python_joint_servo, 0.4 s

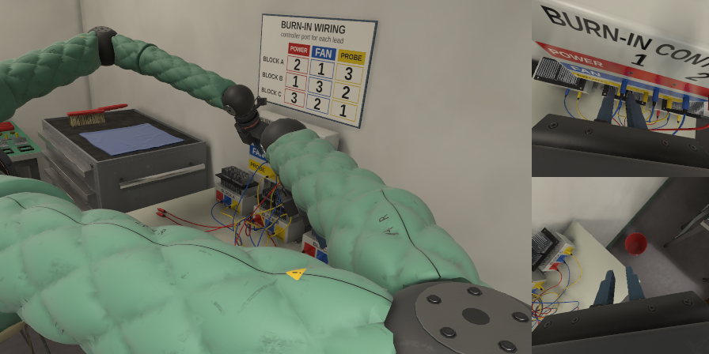R joints 124 75 -120 136 -107 88 -85, 595 -403 1089, 35 -24 -91, -57 -82 0, 20. L joints 107 31 -107 107 -114 72 -95, 845 37 1087, 57 3 -82, 4 -100 0, 21. Torso joints 682. Base. Camera 69 -782 1476, 64 66 -39, 74 -67 6
right.servo_j([2.167, 1.310, -2.097, 2.379, -1.872, 1.532, -1.488])
right.gripper.move(0.020)
left.servo_j([1.866, 0.542, -1.872, 1.867, -1.992, 1.250, -1.663])
left.gripper.move(0.021)
torso.move(0.682)
base.move(0.000, 0.000, 0.000)

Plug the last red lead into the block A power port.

right.servo_j([2.164, 1.308, -2.098, 2.376, -1.874, 1.529, -1.487])
left.servo_j([1.887, 0.589, -1.908, 1.992, -2.003, 1.439, -1.321])
torso.move(0.683)
